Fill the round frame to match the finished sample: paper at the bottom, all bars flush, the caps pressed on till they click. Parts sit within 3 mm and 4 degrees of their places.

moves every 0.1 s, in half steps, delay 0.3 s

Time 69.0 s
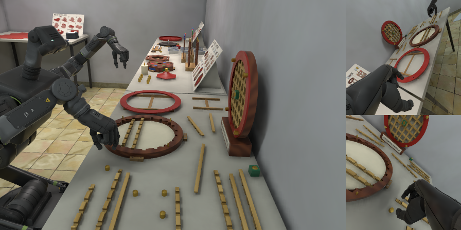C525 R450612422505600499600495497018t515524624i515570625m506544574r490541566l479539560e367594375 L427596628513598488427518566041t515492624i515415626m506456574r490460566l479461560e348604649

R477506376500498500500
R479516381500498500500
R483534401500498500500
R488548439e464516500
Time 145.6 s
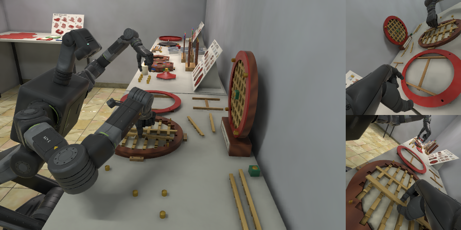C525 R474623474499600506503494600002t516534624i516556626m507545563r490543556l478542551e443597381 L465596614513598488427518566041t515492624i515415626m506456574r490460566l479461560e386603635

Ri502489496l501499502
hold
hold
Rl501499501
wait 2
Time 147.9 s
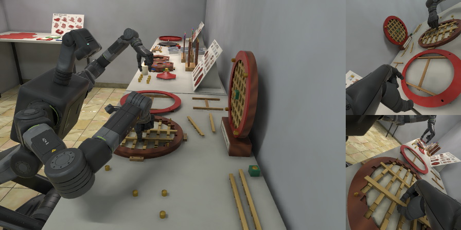C525 R474627473503600506499494600002t516534624i516556626m507545563r490543556l479540552e441600379 L465596614513598488427518566041t515492624i515415626m506456574r490460566l479461560e386603635

R501500497
hold
R498500496
R496504497
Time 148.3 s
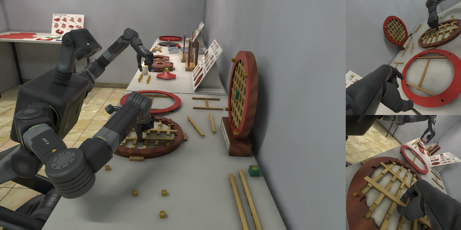C525 R474627473503600506499494600002t516533624i516555626m507545563r490543556l479540552e441600380 L465596614513598488427518566041t515492624i515415626m506456574r490460566l479461560e386603635

R497506499
R497504499
R497502499
hold
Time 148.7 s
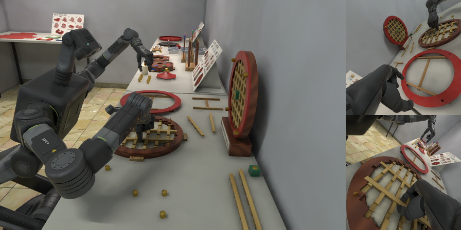C525 R474628473503600506499494600002t516533624i516555626m507545563r490543556l479540552e441600379 L465596614513598488427518566041t515492624i515415626m506456574r490460566l479461560e386603635

hold
R499498498
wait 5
Rt500509497i501492497l500499501 L514500480500496500500t500498500i500501500
Rt500503499i500497499 L535504458501492502500t500493500i500506500
Rt500499500i500501500l500501500 L559510431502486504500t500488500i500511500
Rt500499500i500501500l500501500 L573512417502482504500t500489500i500511500
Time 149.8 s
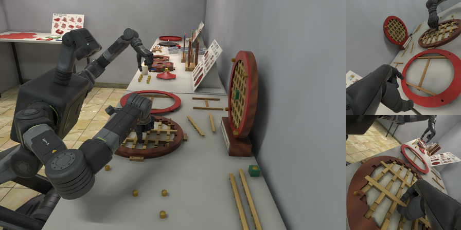C525 R474628473503600506499494600002t516533624i516555626m507545563r490543556l479540552e441600379 L465596614513598488427518566041t515491624i515415626m506456574r490460566l479461560e386603635

Rt500498500i500502500 L579512407503480501500t499490500i500506500
R497498499t500498500i500502500 L581512407503480501500t500498500i500506500
R497496499t500495500i499506500m500500501r500499501 L582512404501480502500t500498500
R497490499t500491500i499511499m500500502r500498503l501499503 L583514406501480502500t500499499i500505499
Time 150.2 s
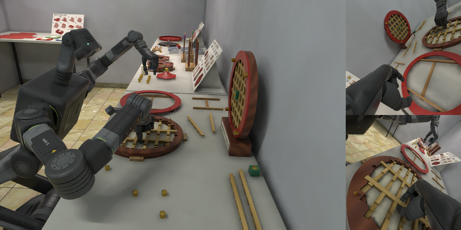C525 R474628473503600506499495600005t516531624i516557626m507545563r490543556l478540553e441600379 L479599599511599490420515558023t515479625i515427626m506456574r490460566l479461560e394599635

R497470499t499493500m500499507r500499503l501499504 L583514406501480502500t500491498i501510497m500500498r500500498l500499498
R497446495t499497500m500499505r500498506l500499503 L585514405501480502500t500499500i500502500m500500501r499500500l500499500e593464472
R494422474500506500500t500502500i500502500m500498505r500499505l500500502 L583512406501480502500t500496500i500504500m500500499r500500499l500500499e598460463
R488412448502514499500t500502500m500499504r500500504l500500502 L583512406503480501500t500503501i499495501m500500501r500500501l500500501e598460454
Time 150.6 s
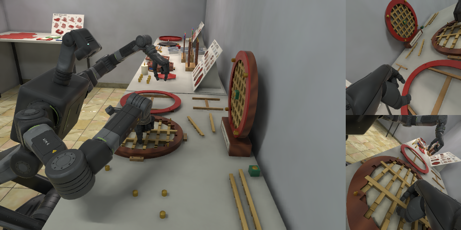C525 R474627473503600506499495600015t516525624i515565626m507545565r490542558l479540554e441600380 L493601584511599493413513548018t515477624i515431625m506456574r490460566l479461560e410593632

R481430416504524498500r500500502 L581514407503480501500e598464445
R477454393504530498500r500500502l501500502 L583512406503480501500m500500501l500500501
R475472381504532500500m500501502 L583512406501480502500t500501500
R475476381504532500500r500500502 L583514406501480502500
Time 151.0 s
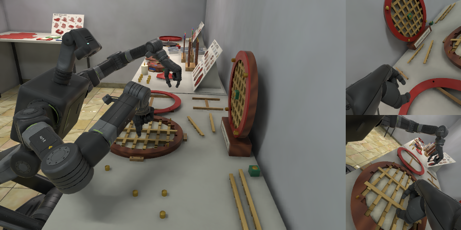C525 R473613467504600506504494600016t515525624i515569625m507542571r490541564l478539558e435594375 L510605567509599495408510537014t515474624i515433625m506456573r490460566l479461559e429586624

R477478380504532500500l500500501 L584514408501480502500
R477478380504532500500 L585514409503478501500e583476401
R476478378504534500500 L585512409503478501500
R474478379504534500500 L585514409503480501500
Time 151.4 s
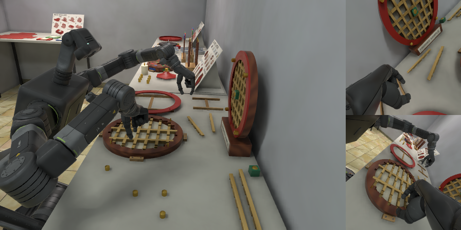C525 R469607442507599508528490596016t515525624i515569625m507543574r490540566l479539559e414596364 L528608547507600497403508524017t515476624i515431625m506456574r490460566l478461560e447581609

R476476383504532498500 L580526414501480502500
R476478383504532498500 L573540422501482502500
R477476384504532498500 L550554448500486500500
R476476383504534500500 L529556472
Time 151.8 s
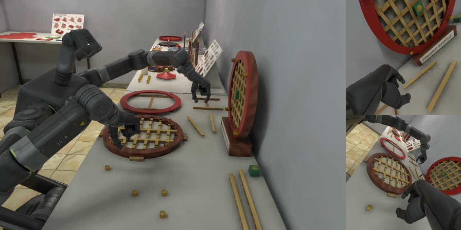C525 R464603418509599510548487587016t515525624i515569625m507543574r490541566l479539560e393597359 L544612529505600499401505511017t515476624i515431625m506456574r490460566l478461560e461578588

R474476384503532501500e449508505 L511544495e507516488
R476476387503532501500e462510505 L503524501e504506494
R479480403502528499500 L499508503
R484486423502522499500
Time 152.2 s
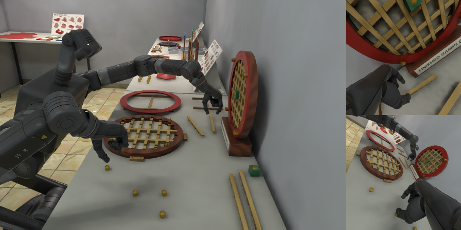C525 R461600398512599511564484575016t515525624i515569625m507543574r490541566l479539560e378598360 L552621522505600500400505505017t515476624i515431625m506456574r490460566l478461560e467582578

R490490453500514500500
R495492476
R496494493
hold
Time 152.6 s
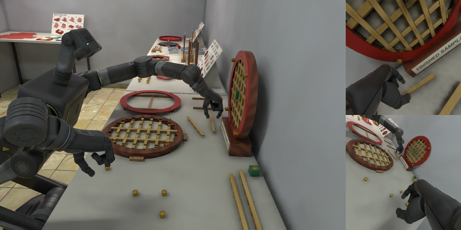C525 R458597380514598511576482563016t515525624i515569625m507543574r490541566l479539560e373599360 L552623522505600500400505505017t515476624i515431625m506456574r490460566l478461560e467582578

hold
R498498501500502500500
hold
hold
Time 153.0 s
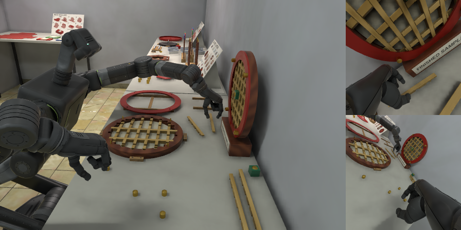C525 R458596378514598511577483562016t515525624i515569625m507543574r490541566l479539560e374599360 L552623522505600500400505505017t515476624i515431625m506456574r490460566l478461560e467582578

hold
R497496504
R499496507 L497498504
hold
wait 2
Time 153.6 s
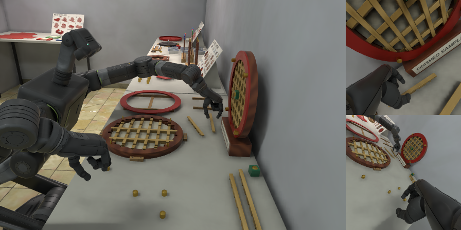C525 R458596378514598511577483561016t515525624i515569625m507543574r490541566l479539560e373599360 L552623522505600500400505505017t515476624i515431625m506456574r490460566l478461560e467582578

L496514502t500497500i500502500
L495528503t500495500i500504500
L495534503i500504500
L497526504t500496500i500505500
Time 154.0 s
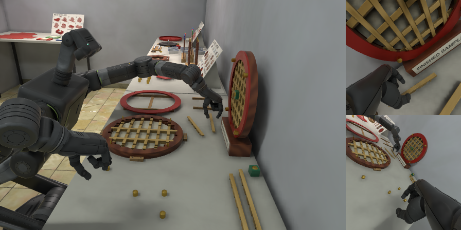C525 R458596378514598511577483561016t515525624i515569625m507543574r490541566l479539560e373599360 L552624522505600500400505505016t515475624i515431625m506456574r490460566l478461560e467583579

L499516503t500496500i500505500
L499508503500498500500i500505500
L498502501t500497500i501505500
Lt500496500i501505500
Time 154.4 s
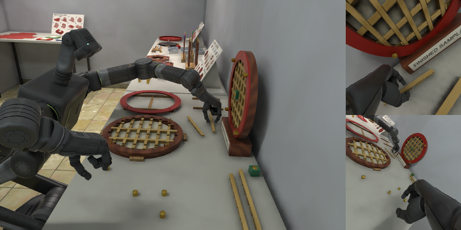C525 R458596378514598511577483561016t515525624i515569625m507543574r490541566l479539560e374599360 L551630523505600500400505505008t515470624i515437625m506456574r490460566l478461560e467586580

Li501505500
Lt499496500i500505500
Lt500498499i500504499
Lt500493498i501507497m500500498r500500498l501500498
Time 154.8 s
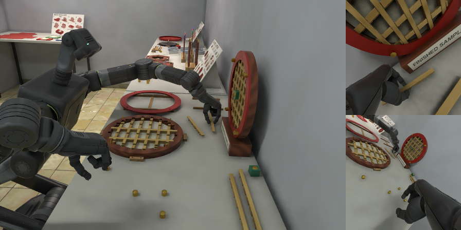C525 R458596378514598511577483561016t515525624i515569625m507543574r490541566l479539560e373599360 L551630522505600500400505504002t515466624i516442626m506456574r490460566l478461560e467586579

Lt501490497i502510496m500500497r500500497
Lt501490497m500500497l501500497
Lt501489497m500500497r500500497
Lm500500497r500500497l501500498
